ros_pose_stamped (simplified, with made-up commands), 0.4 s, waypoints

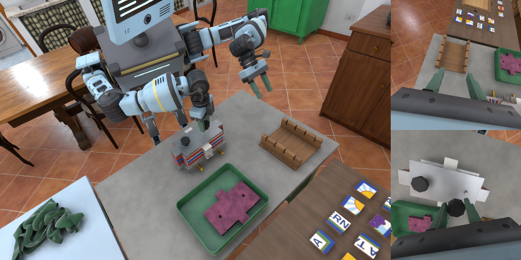R 494 100 177, 1 0 -100, -66 76 0, 39. L 499 375 227, 63 16 -76, 25 -97 0, 52. Base. Camera 1068 -92 810, -66 17 -73, 39 91 -14
right_pose: {position: {x: 0.4944, y: 0.0996, z: 0.1770}, orientation: {x: -0.350, y: 0.937, z: 0.000, w: 0.004}}
right_gripper: {position: 0.0386}
left_pose: {position: {x: 0.4991, y: 0.3755, z: 0.2272}, orientation: {x: -0.932, y: -0.118, z: -0.341, w: 0.042}}
left_gripper: {position: 0.0519}
base: {forward: 0.0000, left: 0.0000, turn_left: 0.000}

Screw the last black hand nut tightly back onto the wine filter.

right_pose: {position: {x: 0.4693, y: 0.1170, z: 0.1610}, orientation: {x: -0.481, y: 0.877, z: -0.001, w: 0.004}}
right_gripper: {position: 0.0348}
left_pose: {position: {x: 0.4989, y: 0.3746, z: 0.2264}, orientation: {x: -0.935, y: -0.118, z: -0.334, w: 0.040}}
base: {forward: -0.0001, left: 0.0000, turn_left: 0.000}
